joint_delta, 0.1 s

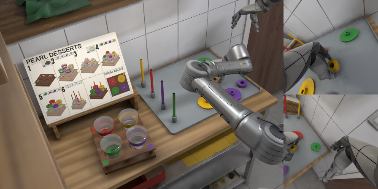R joints 74 68 -41 86 -97 80 -167, 675 -273 246, 0 0 -100, 94 34 0, 104, tips 9 -10 133, 25 112 135, 6 113 135, -11 113 131. L joints 95 22 -93 98 61 -90 124, 656 -70 34, 1 0 -100, -90 -43 -1, 28, tips 13 -18 134, 16 -78 135, 7 -47 77, -10 -44 68. Torso joints 576. Base. Camera -228 864 1112, 64 -36 -68, -55 -83 -8

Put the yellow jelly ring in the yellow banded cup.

R502500500499501502500500r500500500 L541528521522543487485484t500495500i500504499m500500498r500499498 T498 B500500500
